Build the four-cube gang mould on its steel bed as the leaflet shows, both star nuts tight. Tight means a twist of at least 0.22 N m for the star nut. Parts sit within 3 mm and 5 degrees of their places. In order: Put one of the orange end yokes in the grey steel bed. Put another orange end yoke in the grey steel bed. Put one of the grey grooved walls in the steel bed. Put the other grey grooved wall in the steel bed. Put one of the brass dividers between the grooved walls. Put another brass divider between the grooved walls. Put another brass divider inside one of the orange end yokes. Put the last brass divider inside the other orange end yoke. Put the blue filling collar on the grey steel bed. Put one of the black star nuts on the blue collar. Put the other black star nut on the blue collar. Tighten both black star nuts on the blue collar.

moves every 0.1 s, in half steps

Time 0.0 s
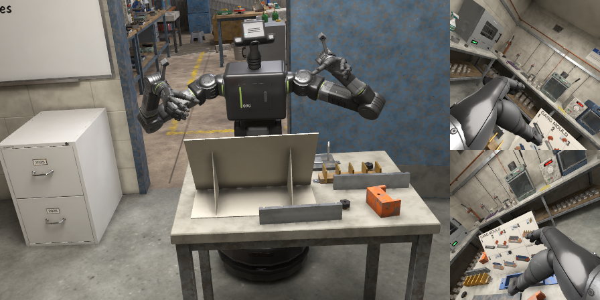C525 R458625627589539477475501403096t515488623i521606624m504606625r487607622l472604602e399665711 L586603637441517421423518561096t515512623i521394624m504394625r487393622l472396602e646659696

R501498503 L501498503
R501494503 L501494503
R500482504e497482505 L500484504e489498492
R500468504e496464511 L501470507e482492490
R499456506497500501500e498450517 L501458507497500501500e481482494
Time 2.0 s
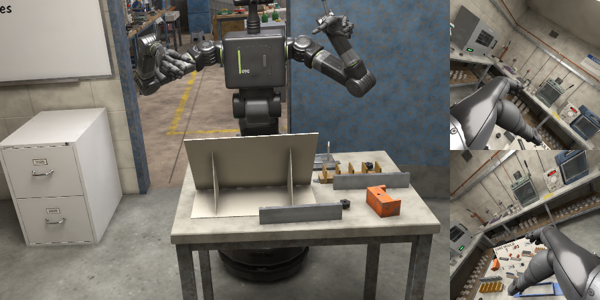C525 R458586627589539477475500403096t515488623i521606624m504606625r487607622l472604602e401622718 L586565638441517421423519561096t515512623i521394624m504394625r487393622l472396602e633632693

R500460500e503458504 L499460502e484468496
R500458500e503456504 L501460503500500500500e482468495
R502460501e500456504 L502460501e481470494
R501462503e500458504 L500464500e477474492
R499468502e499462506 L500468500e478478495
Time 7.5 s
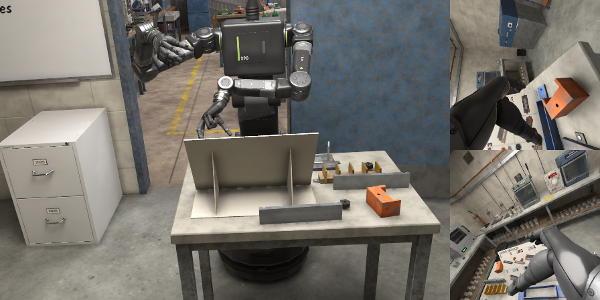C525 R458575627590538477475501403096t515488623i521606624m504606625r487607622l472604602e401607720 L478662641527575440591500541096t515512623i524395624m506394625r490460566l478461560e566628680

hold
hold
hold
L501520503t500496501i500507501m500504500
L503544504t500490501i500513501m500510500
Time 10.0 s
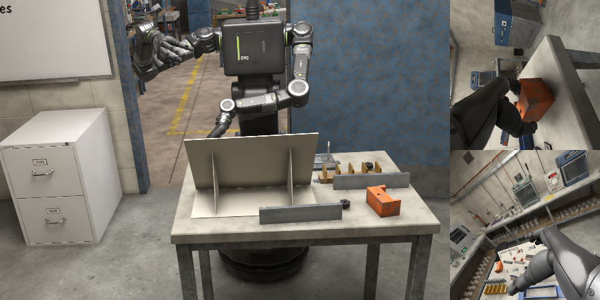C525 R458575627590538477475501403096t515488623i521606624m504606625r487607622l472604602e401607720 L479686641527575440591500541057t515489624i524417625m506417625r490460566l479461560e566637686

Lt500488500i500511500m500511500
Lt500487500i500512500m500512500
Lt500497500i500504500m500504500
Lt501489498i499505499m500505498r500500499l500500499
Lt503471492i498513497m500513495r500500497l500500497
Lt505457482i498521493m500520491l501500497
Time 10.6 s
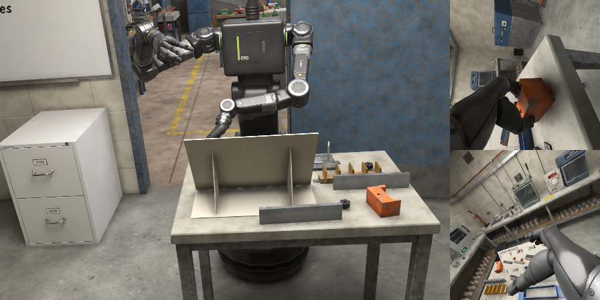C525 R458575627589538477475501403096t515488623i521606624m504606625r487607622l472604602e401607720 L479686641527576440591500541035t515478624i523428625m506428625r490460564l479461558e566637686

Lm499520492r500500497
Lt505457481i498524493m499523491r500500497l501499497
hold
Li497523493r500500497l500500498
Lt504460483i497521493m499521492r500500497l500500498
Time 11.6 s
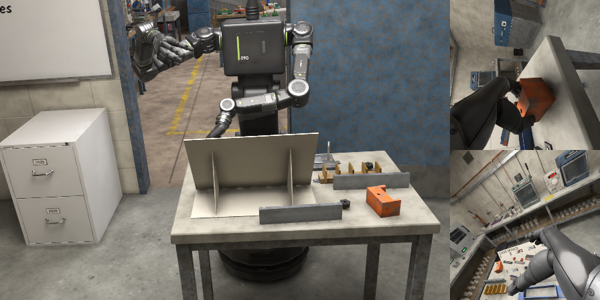C525 R458575627590538477475501403096t515488623i521606624m504606625r487607622l472604602e401607720 L479685641527576441591499541034t517478624i524428625m507428625r490459557l479459552e566637686

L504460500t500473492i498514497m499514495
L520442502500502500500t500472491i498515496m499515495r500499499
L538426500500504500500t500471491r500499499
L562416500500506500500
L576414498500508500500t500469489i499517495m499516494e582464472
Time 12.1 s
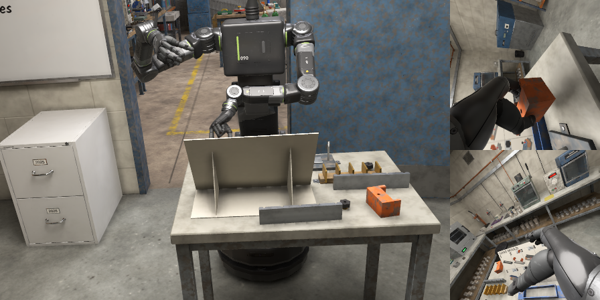C525 R458575627590538477475501403096t515488623i521606624m504606625r487607622l472604602e401607720 L487670641525576440593499538035t516478624i523428625m506428625r490458556l478459551e574632682

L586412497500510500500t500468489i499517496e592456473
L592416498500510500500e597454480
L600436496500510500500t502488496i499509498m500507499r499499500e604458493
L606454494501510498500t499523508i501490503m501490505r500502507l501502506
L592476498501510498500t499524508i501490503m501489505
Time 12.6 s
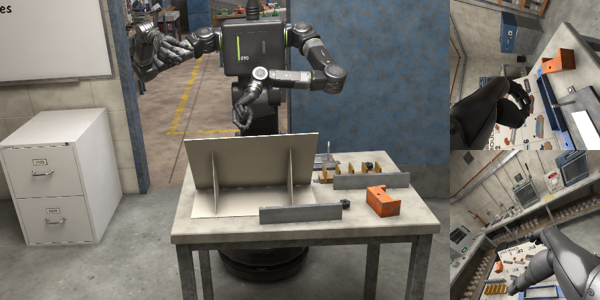C525 R458575627590538477475501403096t515488623i521606624m504606625r487607622l472604602e401607720 L511653639519575437596500529008t516461621i523438624m506438623r490459560l479460555e600622679

L553490499t499520506
Lt500507502r500500502
Lr500500502l500500502
L499498502500500500500r500500502
L496502503500504500500t500506500i500494500m500494500r500500502l500500502
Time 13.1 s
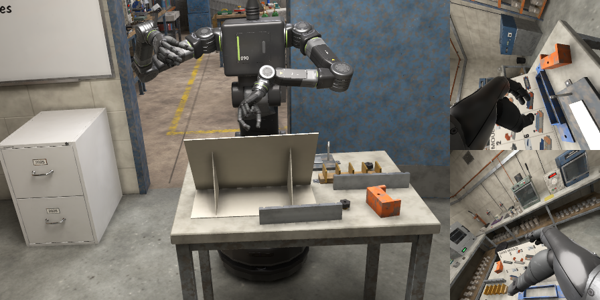C525 R457575627590538477475501403096t515488623i521606624m504606625r487607622l472604602e401607720 L514652639517575437596500527026t515474624i524433625m506432625r490460565l479461559e607620680

L492506502500508500500t500511500i500489500m500489500r500500502
L477516504500518500500t500515500i500485500m500485500
L461526504500526500500i500490500
L448532504500534500500m500495500
L443536505500536500500
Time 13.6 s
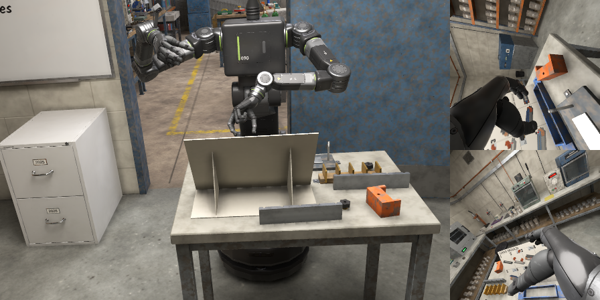C525 R458575627589538477475501403096t515488623i521606624m504606625r487607622l472604602e401607720 L504659640505575435600499506057t515489624i524417625m506417625r490460566l479461560e604621680

L443536503499538502500
L443538505499538502500
L443536503499540502500
L441536504502540501500
L443534503502538501500
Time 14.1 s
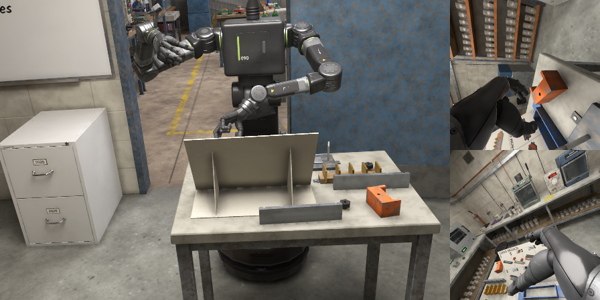C525 R458575627589538477475501403096t515488623i521606624m504606625r487607622l472604602e401607720 L488669640482576437596499472058t515490624i524417625m506417625r490460566l479461560e596619676

L448532504500534500500
L460524503499526502500e454460480
L474516502499518502500e463464484
L488506500500510500500e478476490
hold
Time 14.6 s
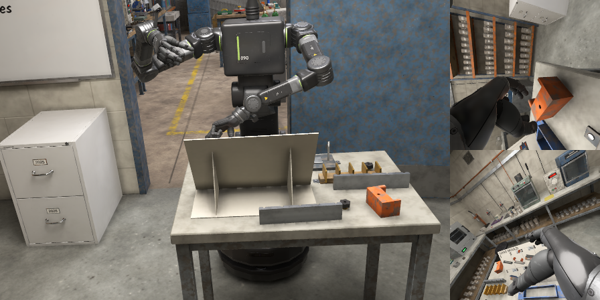C525 R458575627589538477475501403096t515488623i521606624m504606625r487607622l472604602e401607720 L479674640471575441590499456058t515490624i524417625m506417625r490460566l479461560e586611672

hold
hold
hold
L501508503
L503518504501502503500
L503530506
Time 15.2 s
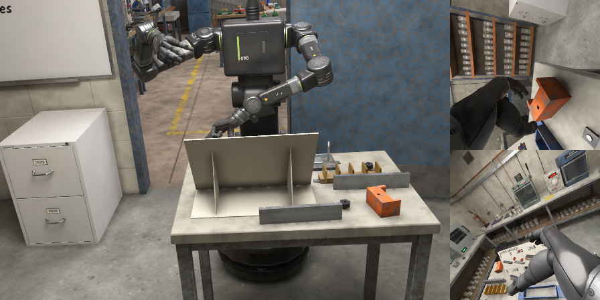C525 R458575627590538477475501403096t515488623i521606624m504606625r487607622l472604602e401607720 L479676641471576441589500455058t515490624i524417625m506417625r490460566l479461560e586611672

L504534505
L503536504
L501532503
L501526503
L502518501
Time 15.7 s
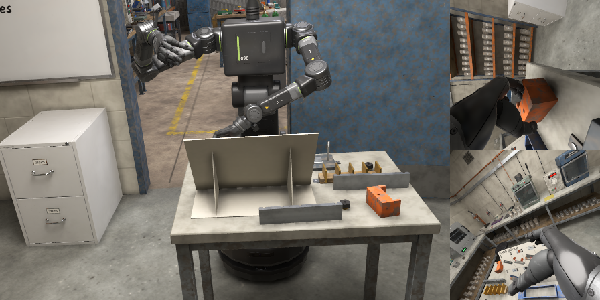C525 R458575627589538477475501403096t515488623i521606624m504606625r487607622l472604602e401607720 L479685641470575442589501455058t515490624i524417625m506417625r490460566l479461560e584616673

hold
hold
L503498504
Lt500493500i500506500m500506500
Lt500487500i500511500m500511500
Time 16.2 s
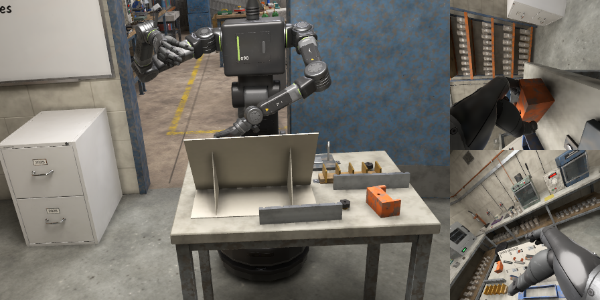C525 R458575627589538477475501403096t515488623i521606624m504606625r487607622l472604602e401607720 L479686641470575442589501455055t515488624i524419625m506418625r490460566l479461560e584617674

L502496501t500487500i500512500m500512500
Lt500497500i500504500m500504500
Lt501492498i499503499m500503498r500500499l500500499
Lt502479495i499509498m500509497r500500497l500500497
Lt503468489i498515496m499515494
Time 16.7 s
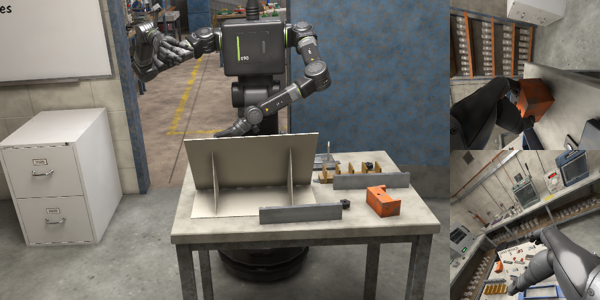C525 R458575627589538477475501403096t515488623i521606624m504606625r487607622l472604602e401607720 L479686641470576442589500455035t516478624i524427625m507427625r490460564l479461558e584616674

Li498516496m499515495r500500497l501500497
Lt503468489i498518496m499517495r500500497
Lr500500497l501499498
Lr500500497l500499498
Lr500500497l500500498
Ll500500498
Lr500499498l500499498
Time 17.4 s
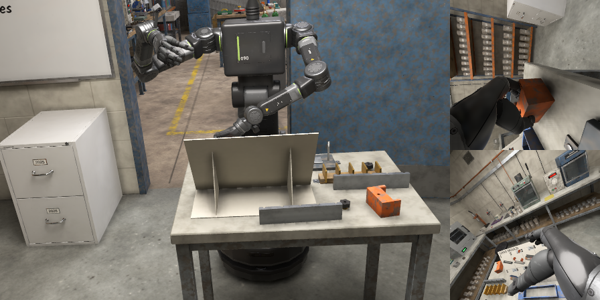C525 R458575627589538477475501403096t515488623i521606624m504606625r487607622l472604602e401607720 L479686641470576442589501455034t515478624i523428625m506428625r490460558l479460553e583616674

L502494501
L502488501
L502482501t502468488r499499499l500499499
L501476503
L503476504
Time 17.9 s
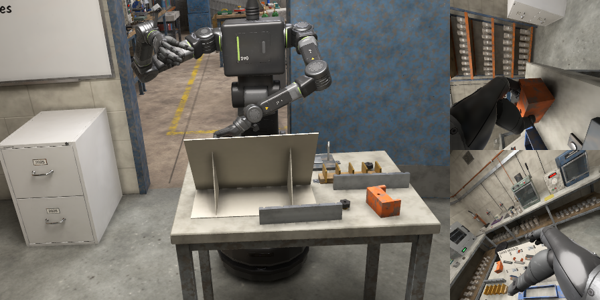C525 R458575627590538477475501403096t515488623i521606624m504606625r487607622l472604602e401607720 L479684641470576442589500455034t516477624i524428626m506428625r490458557l478458551e584616673

L503478504t501468489r500499499
L503484504
hold
Lt500469489i498517495
hold
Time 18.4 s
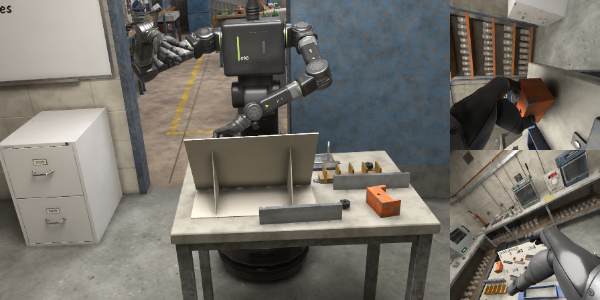C525 R458575627589538477475501403096t515488623i521606624m504606625r487607622l472604602e401607720 L479682641470576442589500455034t516477624i523428625m506428625r490457556l478458551e585615673

Lt500470490m500515494
L503492504
L503488504
L504478502
L504468502
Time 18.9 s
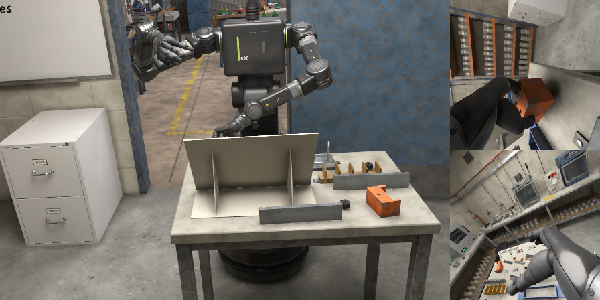C525 R458575627590538477475501403096t515488623i521606624m504606625r487607622l472604602e401607720 L479680641470575442589500455034t516478624i523428625m507428625r490457556l478458551e585614673

L512454502
L528442504500498500500t500469490i499516496
L549430502500494500500
L571424500500492500500
L585422499500490500500
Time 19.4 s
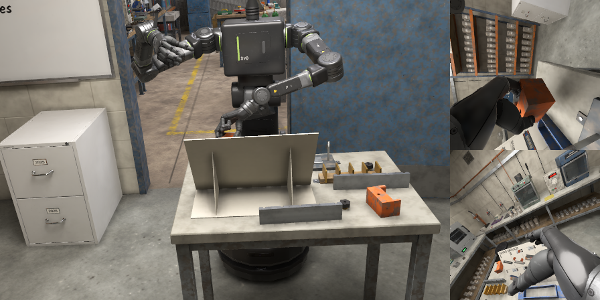C525 R458575627590538477475501403096t515488623i521606624m504606625r487607622l472604602e401607720 L491665641473576440591500459034t515478624i525429625m507428625r490457556l478458551e596608672

L592422498500490500500
L594432499500490500500
L601446498500488500500
L608464498500488500500t501470490i498515496
L616480497500486500500
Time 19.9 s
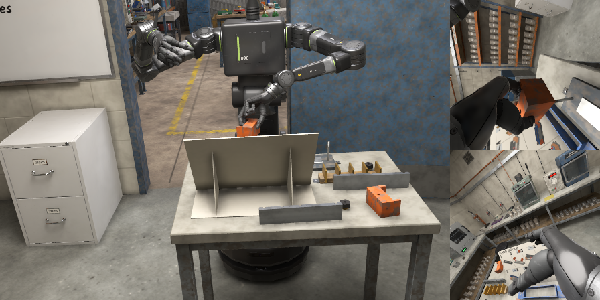C525 R458575627590538477475501403096t515488623i521606624m504606625r487607622l472604602e401607720 L516652640479575438595500468034t515478624i525429625m507428625r490457556l478458551e619599679

L618492496500486500500
L617496498500486500500e579478559
L617496498500488500500
L620496497501488498500
L618496496501486498500
